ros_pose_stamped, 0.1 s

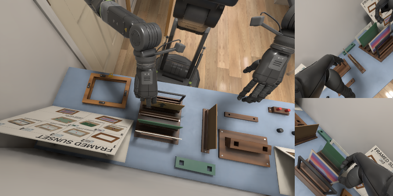R 545 -60 943, -1 1 -100, 93 38 0, 23, tips 15 28 125, 23 66 126, 6 66 125, -10 40 66, -22 39 60. L 399 247 992, 0 0 -100, -100 0 0, 96, tips 15 12 123, 21 -106 124, 4 -106 125, -13 -107 122, -28 -104 102. Base. Camera 735 -5 1446, -33 -12 -94, -35 94 1
right_pose: {position: {x: 0.5453, y: -0.0596, z: 0.9428}, orientation: {x: -0.558, y: -0.830, z: -0.001, w: 0.004}}
right_gripper: {position: 0.0231}
right_thumb: {thumb_x: 0.0148, thumb_y: 0.0279, thumb_z: 0.1246}
right_index: {index_x: 0.0234, index_y: 0.0657, index_z: 0.1255}
right_middle: {middle_x: 0.0060, middle_y: 0.0663, middle_z: 0.1252}
right_ring: {ring_x: -0.0097, ring_y: 0.0400, ring_z: 0.0658}
right_little: {little_x: -0.0217, little_y: 0.0393, little_z: 0.0598}
left_pose: {position: {x: 0.3991, y: 0.2467, z: 0.9923}, orientation: {x: 0.707, y: -0.707, z: 0.000, w: 0.001}}
left_gripper: {position: 0.0960}
left_thumb: {thumb_x: 0.0151, thumb_y: 0.0120, thumb_z: 0.1231}
left_index: {index_x: 0.0211, index_y: -0.1057, index_z: 0.1242}
left_middle: {middle_x: 0.0040, middle_y: -0.1062, middle_z: 0.1253}
left_ring: {ring_x: -0.0125, ring_y: -0.1069, ring_z: 0.1215}
left_little: {little_x: -0.0281, little_y: -0.1044, little_z: 0.1022}
base: {forward: 0.0000, left: 0.0000, turn_left: 0.000}

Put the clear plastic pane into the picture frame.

right_pose: {position: {x: 0.5551, y: -0.0301, z: 0.9407}, orientation: {x: -0.620, y: -0.785, z: 0.000, w: 0.002}}
right_gripper: {position: 0.0234}
right_thumb: {thumb_x: 0.0149, thumb_y: 0.0276, thumb_z: 0.1246}
right_middle: {middle_x: 0.0060, middle_y: 0.0665, middle_z: 0.1252}
right_ring: {ring_x: -0.0097, ring_y: 0.0400, ring_z: 0.0655}
right_little: {little_x: -0.0210, little_y: 0.0391, little_z: 0.0593}
left_pose: {position: {x: 0.3992, y: 0.2470, z: 0.9920}, orientation: {x: 0.707, y: -0.707, z: 0.000, w: 0.001}}
base: {forward: 0.0000, left: 0.0001, turn_left: 0.000}
